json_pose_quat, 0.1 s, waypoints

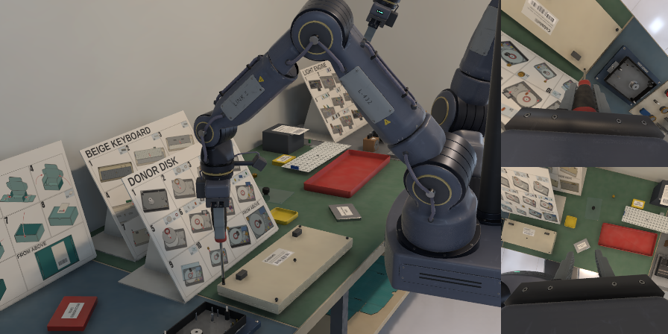R 328 -327 464, 39 5 -92, 15 -99 1, 38. L 495 230 166, 0 0 -100, -38 93 0, 29. Base. Camera -45 1360 754, 36 -87 -34, -93 -37 -2
{"right": {"position": [0.328, -0.327, 0.464], "rotation": [0.012, -0.977, -0.075, -0.199], "gripper": 0.038}, "left": {"position": [0.495, 0.230, 0.166], "rotation": [0.001, 0.193, -0.981, 0.002], "gripper": 0.029}, "base": [0.000, 0.000, 0.000]}

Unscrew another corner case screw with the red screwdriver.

{"right": {"position": [0.327, -0.327, 0.463]}, "left": {"position": [0.494, 0.231, 0.162], "rotation": [-0.001, 0.500, -0.866, 0.001], "gripper": 0.000}}
